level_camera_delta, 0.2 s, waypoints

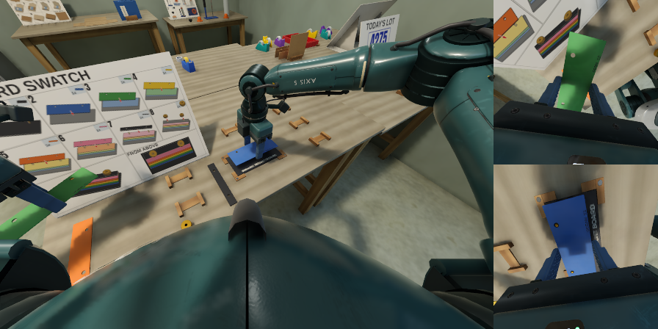R 20 383 371, 0 100 -1, 53 -1 -85, 59. L -383 285 144, -1 100 0, 90 1 -43, 53. Base. Head 0 52. Camera 418, 0 78 62, 100 0 0

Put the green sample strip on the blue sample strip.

R500499500494500497492 L501500500500499499492 B500500500
